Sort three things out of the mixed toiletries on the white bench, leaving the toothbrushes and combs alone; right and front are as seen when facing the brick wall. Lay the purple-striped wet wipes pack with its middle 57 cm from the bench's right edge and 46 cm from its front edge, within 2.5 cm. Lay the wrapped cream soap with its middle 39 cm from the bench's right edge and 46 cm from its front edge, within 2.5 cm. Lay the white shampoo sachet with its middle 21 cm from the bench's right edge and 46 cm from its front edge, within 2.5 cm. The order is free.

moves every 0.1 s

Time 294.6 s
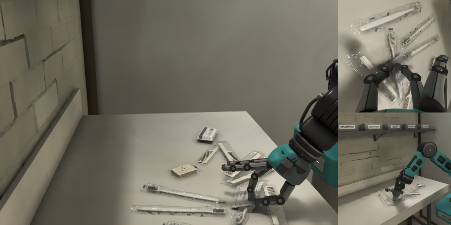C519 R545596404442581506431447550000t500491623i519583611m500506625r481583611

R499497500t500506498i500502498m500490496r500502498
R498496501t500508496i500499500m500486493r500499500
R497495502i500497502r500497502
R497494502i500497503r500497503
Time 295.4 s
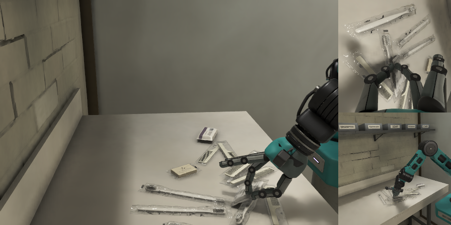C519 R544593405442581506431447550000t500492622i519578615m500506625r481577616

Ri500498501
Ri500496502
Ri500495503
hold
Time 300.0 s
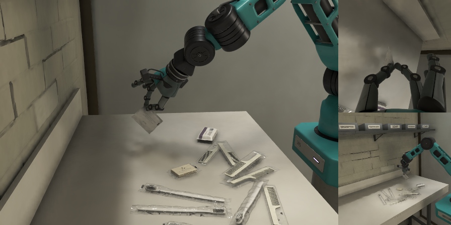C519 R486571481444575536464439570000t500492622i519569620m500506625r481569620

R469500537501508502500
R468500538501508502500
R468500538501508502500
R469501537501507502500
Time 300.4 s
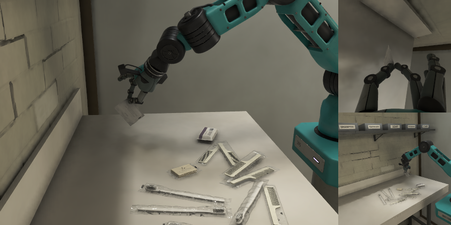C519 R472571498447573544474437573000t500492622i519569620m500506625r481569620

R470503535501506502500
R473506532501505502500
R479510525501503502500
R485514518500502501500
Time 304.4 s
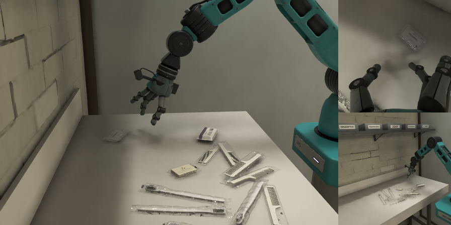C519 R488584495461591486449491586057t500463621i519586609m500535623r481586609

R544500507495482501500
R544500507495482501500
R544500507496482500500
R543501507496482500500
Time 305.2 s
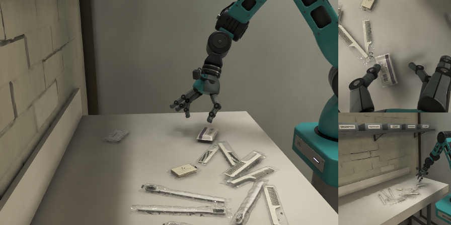C519 R525587500473586457413498550057t500463621i519586609m500535623r481586609

R525515504498491500500
R515514503499496500500
R506508501
R501503500
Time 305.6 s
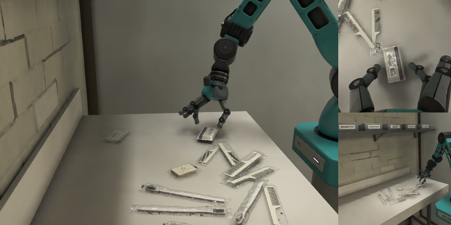C519 R531592501475586455411498545057t500463621i519586609m500535623r481586609

hold
hold
hold
R500502499
R501504498
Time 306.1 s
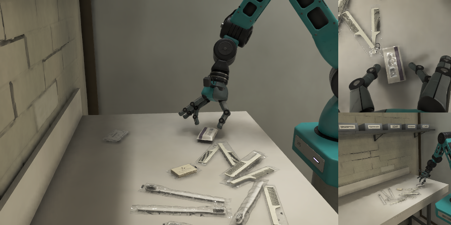C519 R531592500476586455411498545057t500463621i519586609m500535623r481586609

R501506498
R500506499
R500505500
R500505500
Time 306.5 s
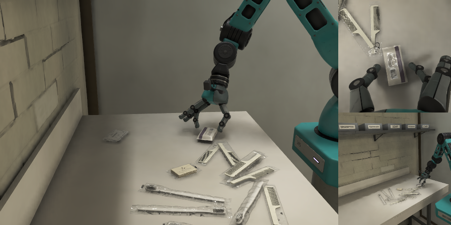C519 R531595500476586455411498545057t500463621i519586609m500535623r481586609

R500506500
R500506500
R500505500
R500505500
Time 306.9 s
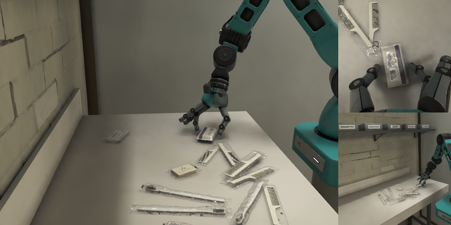C519 R531597500476586455411498545057t500463621i519586609m500535623r481586609

R500505500
R500506500
R500506500
R500505500
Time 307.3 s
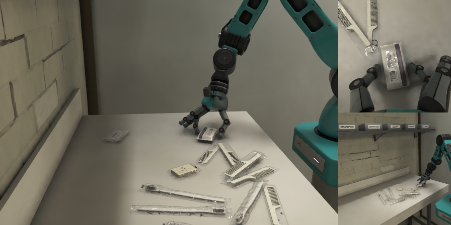C519 R531600500476586455411498545057t500463621i519586609m500535623r481586609

R500505500
R500500500
hold
hold
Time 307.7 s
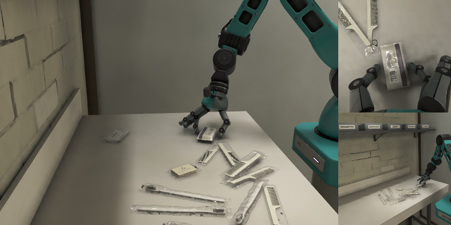C519 R531600500476586455411499545057t500463621i519586609m500535623r481586609

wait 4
R500501500
Rt500499501
hold
hold
Rt500503500m500497500
Rt500507500m500493500
Rt500510500m500490500
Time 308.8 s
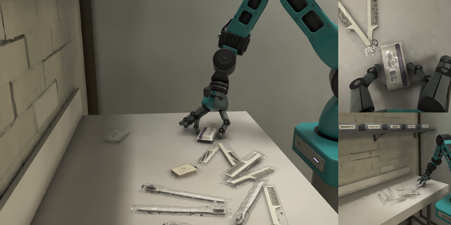C519 R531599500476586454411499545052t500465622i519586609m500532623r481586609

Rt500512500m500488500
Rt500512500m500495500
Rt500505500m500495500
Rt500506500m500496500
Rt500506500
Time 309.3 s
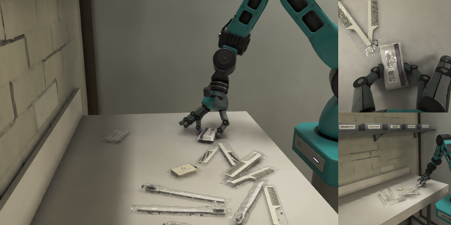C519 R531599500476586454411499545036t500472622i519586609m500523624r481586609

hold
Rt500503499m500496499
Rt500505498i500497502m500493498r500497503
Ri500496504r500495504
Rt500505499i500495504
Ri500495504r500497503
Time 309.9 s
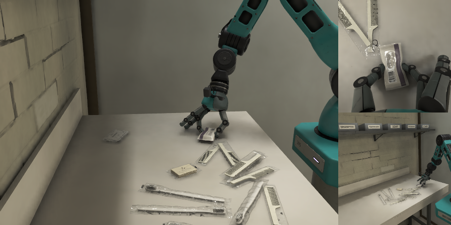C519 R531600500476586454411499545030t500474621i519583611m500519622r481582612

Rr500496503
Ri500496503r500496503
Rr500498502
Ri500497502r500498501
Rr500499500
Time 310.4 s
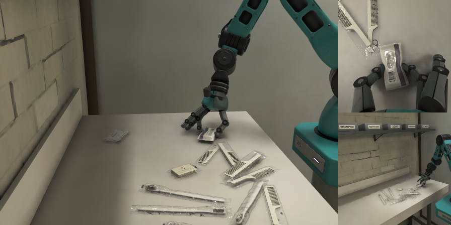C519 R531599500476586454411499545030t500474621i519577615m500519622r481578615

Rr500500499
R499499501r500499501
R499495501r500499501
R500491500
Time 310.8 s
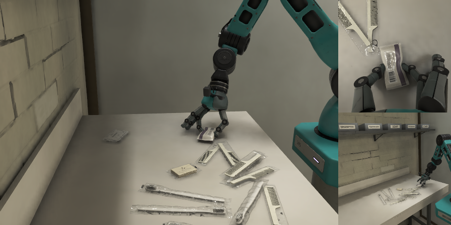C519 R531599500476586455411499545029t500475621i519576616m500519622r481577615

R500487499m500496499
R500483499t500503499
R499479498
R497479497
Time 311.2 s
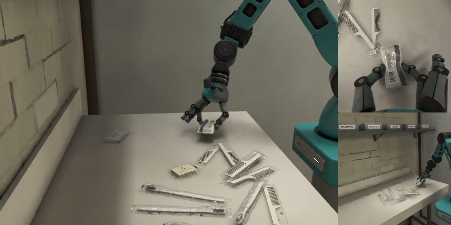C519 R531592500476586455411498545028t500476621i519576616m500518622r481576616

R496482495t500503500
R497487495
R498494497
hold
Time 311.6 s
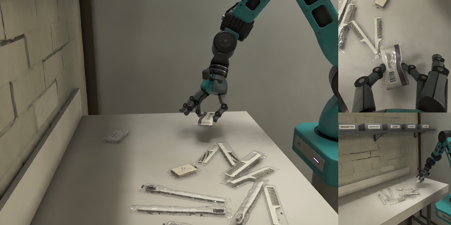C519 R529586498476586455411498545027t500476622i519576616m500518622r481576616

Rm500496499
hold
hold
R497500495
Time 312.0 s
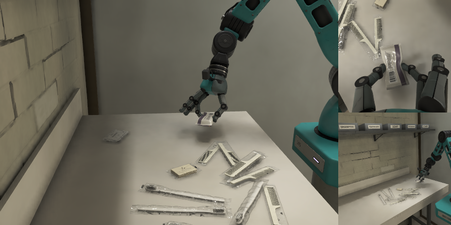C519 R529586498476586455411498545027t500476622i519576616m500518622r481576616

R491499487
R483498475500502500500
R476497464500505501500t500503499
R473498458499507501500
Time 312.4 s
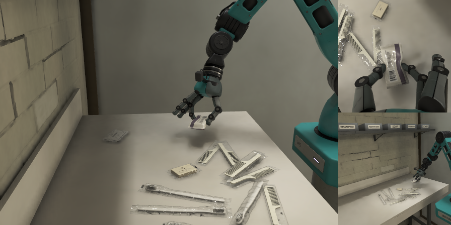C519 R523585488474586456412498548027t500476622i519576616m500518622r481576616

R470498456499509502500
R469498455499510502500
R470498455500510502500
R470499454500510502500
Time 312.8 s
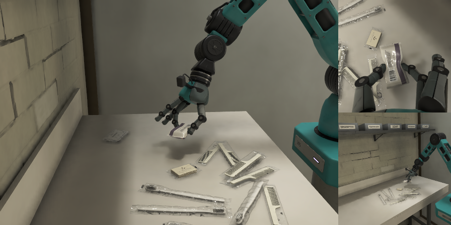C519 R509585469466585459420497559026t500477621i519576616m500518622r481576616

R470499454499510502500
R470500454499510502500
R470500455500509502500
R470500454500509502500
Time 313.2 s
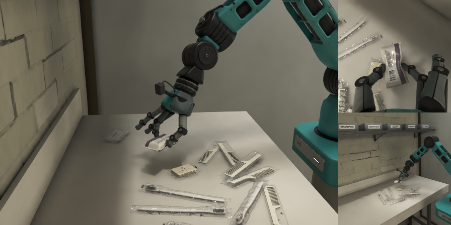C519 R496585449459584464429496570026t500477621i519576616m500518622r481576616

R470500456499510502500
R470500455499510503500
R470500454500510503500
R471501455500509502500
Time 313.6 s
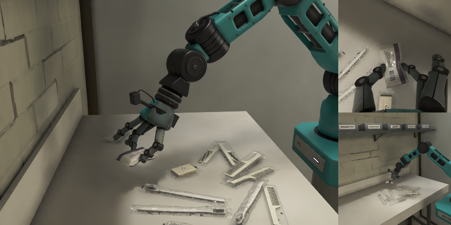C519 R483585429452582470440494580026t500477621i519576616m500518622r481576616

R470505456499509502500
R473513461499508502500
R480522469500506501500
R487525480500504501500
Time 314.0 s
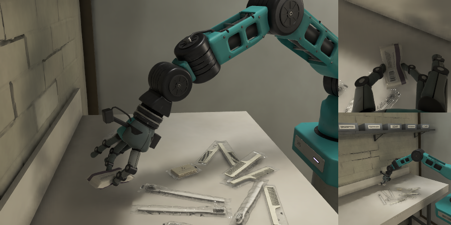C519 R471590413447581475450494586026t500477621i519576616m500518622r481576616

R494523491
R498518498
R500514500
R500509500
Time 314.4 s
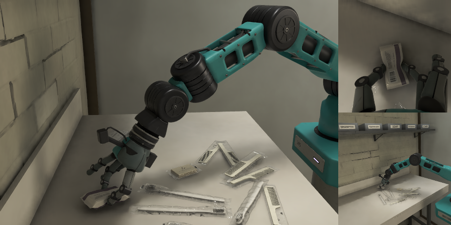C519 R470598410446581476451494587026t500477621i519576616m500518622r481576616

hold
hold
hold
hold
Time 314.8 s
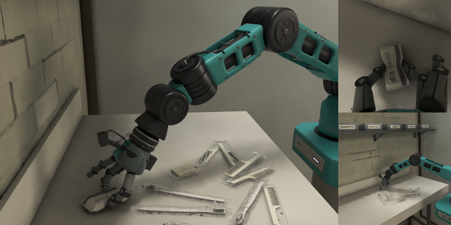C519 R470599410446581476451494587026t500477621i519576616m500518622r481576616

hold
hold
hold
hold
hold
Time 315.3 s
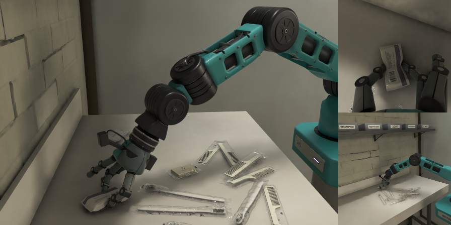C519 R470599410446581476451494587026t500477621i519576616m500518622r481576616

hold
Rt500502500
Rt500496502i500502499m500503502r500501499
Rt500482505i500505497m500516504r500505497
Rt500469503i500508494m500532503r500508494
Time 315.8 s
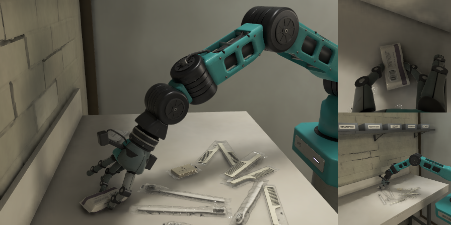C519 R469599410446581475451494587044t500469625i519580614m500528626r481580614

Rt500466500i500507494m500534500r500508494
Rt500473497m500525498
Rt500483496i500503497m500517496
Rt500488495i500503497r500502498
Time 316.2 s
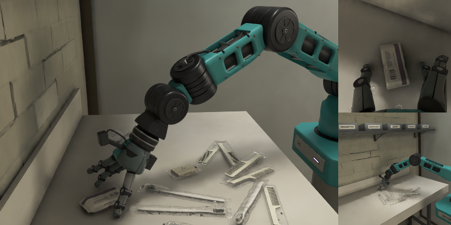C519 R469599410446581475451494587104t500441624i519583611m500559624r481585609

Rt500490495i500502498
R500499500t500496497i500503497m500500499
R500490500t500504500m500495500
R502479502t500509501m500491500
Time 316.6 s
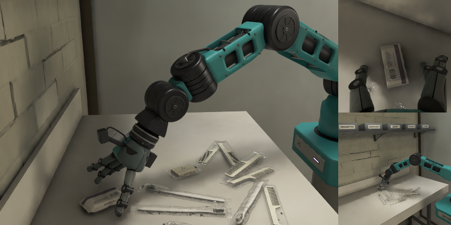C519 R470596411446581476451494587105t500438621i519583611m500558623r481584610

R511469509501499498500t500511501m500490500
R522467518502499495500t500512500m500490500
R532476527504499492500t500510500m500490500
R540488534505499490500t500507500m500489496
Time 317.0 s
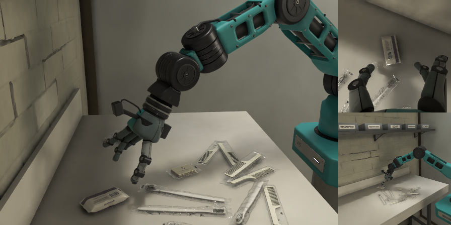C519 R480585419453586478450495586080t500451622i519583611m500546623r481584610

R542496535505499489500t500506500m500489492
R543499535505499489500t500506498m500489489
R542504535505499489500t500507495m500496494
R541510534504499489500t500508492m500496494
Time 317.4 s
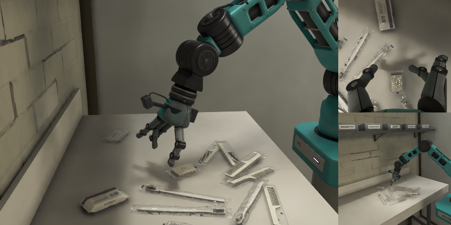C519 R499586435468593484448497585061t500458620i519583611m500534614r481584610

R535519529504499490500t500509490
R526525522504499492500t500505493
R516524513503499495500t500503496m500500499
R508519507t500501497
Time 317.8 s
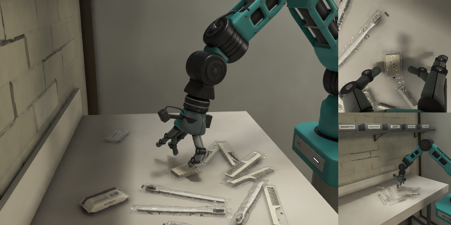C519 R509595443477596487446498584051t500466611i519583611m500531610r481584610

R503511503t500502497
Rt500500503i500503498m500496499r500501499
Rt500498502i500503497m500500499r500502498
Rt500500501m500499500
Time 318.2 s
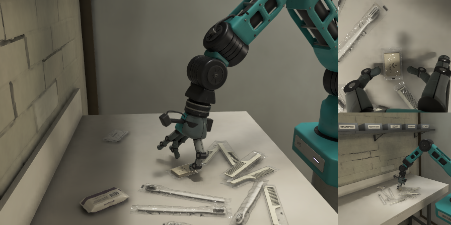C519 R510597443477597488446498584049t500466612i519584610m500530610r481584611

Rt500501498m500502501r500503497
R500501498
R499503497t500501498m500501500
R499505496r500503497
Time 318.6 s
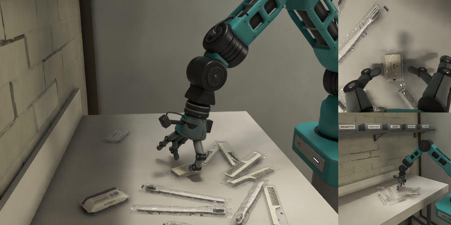C519 R510598442477597488446498584050t500467609i519586609m500531610r481584610

R499505496
R499504497
R499505499
R499506500
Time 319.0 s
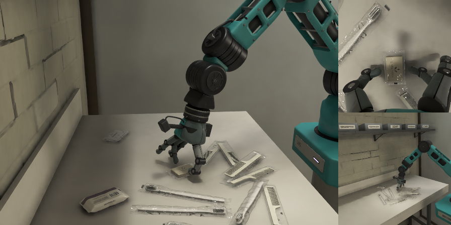C519 R509600441477597488446498584050t500467609i519586608m500532610r481584610

R500506500
R500505500
R500505500
R500505500
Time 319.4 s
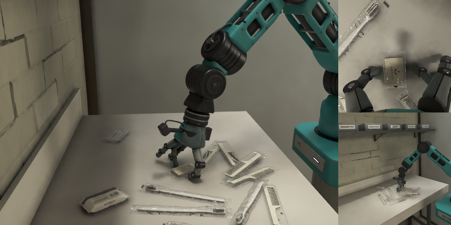C519 R509602442477597488446498584050t500467609i519586608m500532610r481584610

R500506500
R500500500r500504497
hold
Rr500501498
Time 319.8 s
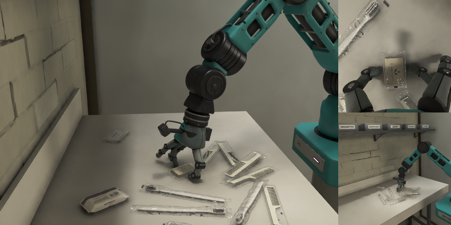C519 R509603441477597488446498584050t500467609i519586608m500532610r481587608

Rr500499500
Rr500500501
Rr500500501
hold
R500501500
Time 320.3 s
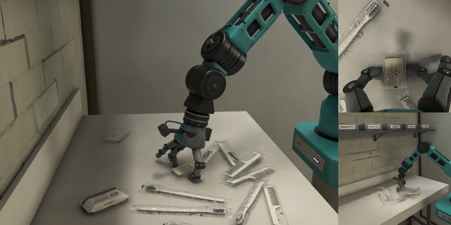C519 R509603442477597488446498584050t500467609i519586608m500532610r481587608

hold
R500502500
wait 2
Rt500501500m500499499
R500503500t500504500m500496499
Rt500505499m500495499
Rt500504500
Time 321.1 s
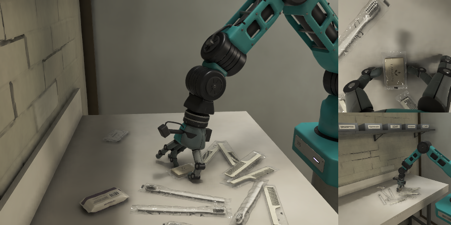C519 R509603441477597487446498584045t500469608i519586608m500529609r481587608

Rt500505500m500495500
Rm500498500
Rt500502500i500499501m500497499
R500501501t500503499i500497503m500494498r500497503
R500498501i500496503r500495504
R500493500t500504499i500495504r500495505
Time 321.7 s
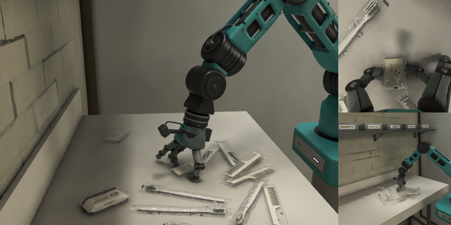C519 R509603442477597488446498584038t500472607i519584611m500525609r481585610

R500489500i500495504m500495499r500495504
R500485500t500505499i500495504m500495499r500495504
R499481500t500503500i500494504m500497500
R497478501
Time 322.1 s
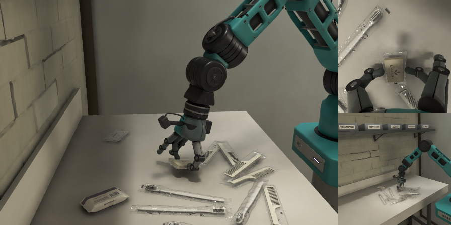C519 R509597442477597488446498584037t500473608i519578615m500525609r481578616

R495480502i500496502r500501499
R494484502t500502499m500496499
R495491501
hold
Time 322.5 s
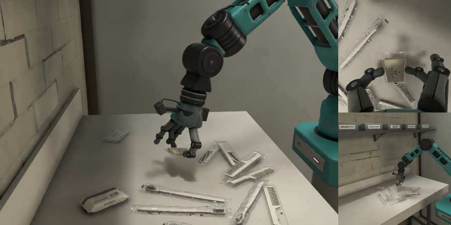C519 R507590442477596488446498584037t500473608i519574617m500525609r481576617

hold
hold
R491496502500501500500
R480491505500502500500
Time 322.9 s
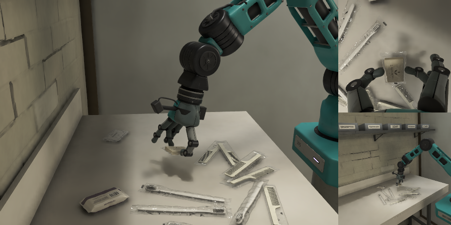C519 R504588443477597488447498585037t500473608i519574617m500525609r481575617

R467489510501505502500
R457490512502508504500
R450493514503510505500
R448497514503510505500
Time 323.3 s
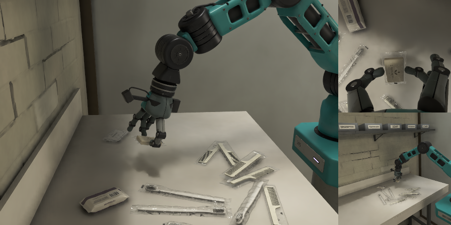C519 R485585449471595494458493590037t500473608i519574617m500525609r481575617

R448504514503510504500r500504497
R451512514503509504500t500503499i500499501m500495498r500503498
R462524510502508505500m500496499
R476531506502507504500i500498501m500495498
